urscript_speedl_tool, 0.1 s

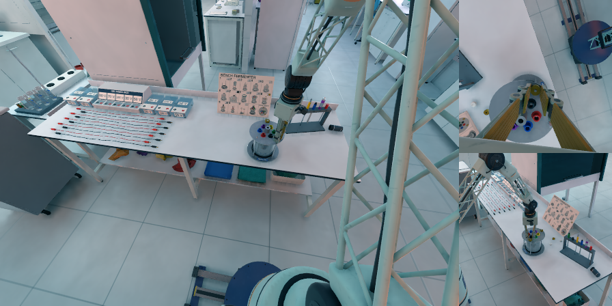R 272 663 654, 0 100 0, -62 0 -78, 27. Base. Camera 865, 0 78 63, 100 0 0

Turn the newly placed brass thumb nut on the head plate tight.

speedl(in_tool([0.000, 0.000, 0.000, 0.00, 0.00, 1.51]), a=5)
rq_move(239)
set_base([0.000, 0.000, 0.00])
